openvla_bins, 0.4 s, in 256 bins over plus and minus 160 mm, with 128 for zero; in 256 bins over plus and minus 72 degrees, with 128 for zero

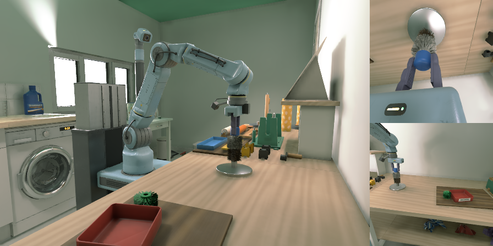R 186 24 806, 0 99 12, 47 -11 88, 31. Camera 1091, 0 -99 -12

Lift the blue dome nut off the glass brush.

119 128 129 128 48 119 0
